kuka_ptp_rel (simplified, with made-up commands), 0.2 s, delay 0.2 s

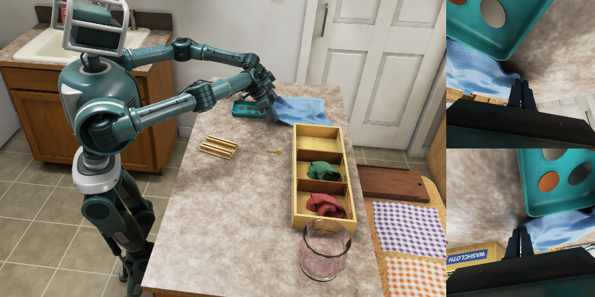R joints 101 -7 -119 46 -94 65 -105, 680 -7 28, 54 -16 -83, 29 96 0, 4. L joints 90 17 -92 53 68 -62 44, 726 149 31, 57 3 -82, -4 100 1, 4. Torso joints 472. Base. Camera 187 -1239 900, 17 76 -62, 98 -21 1

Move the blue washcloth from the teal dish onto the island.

R: PTP_REL {A1 3.31, A2 0.81, A3 0.96, A4 1.76, A5 0.22, A6 1.43, A7 -0.20}
R: GRIP(0.4)
L: PTP_REL {A1 2.47, A2 1.54, A3 2.19, A4 1.79, A5 0.87, A6 -1.26, A7 -3.00}
L: GRIP(0.0)
